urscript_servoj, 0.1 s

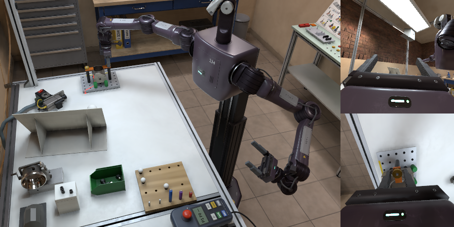R joints 79 80 -91 36 -81 8 67, 320 -739 147, 0 0 -100, 35 94 0, 35. L joints 121 139 -134 95 -40 102 -147, 250 443 319, 45 -69 57, -84 -55 0, 110. Torso joints 864. Base. Camera 1052 953 1282, -45 -61 -65, -82 57 3
servoj([1.3737, 1.3928, -1.5855, 0.6201, -1.4223, 0.1464, 1.1696]) # right
rq_move(174) # right
servoj([2.1069, 2.4330, -2.3364, 1.6578, -0.6935, 1.7739, -2.5648]) # left
rq_move(0) # left
set_torso([0.864])
set_base([0.000, 0.000, 0.0000])

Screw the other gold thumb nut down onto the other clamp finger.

servoj([1.5241, 1.4022, -1.7985, 0.6583, -1.3966, 0.2067, 0.7614]) # right
servoj([2.1070, 2.4360, -2.3308, 1.6612, -0.6973, 1.7717, -2.5628]) # left
set_torso([0.863])
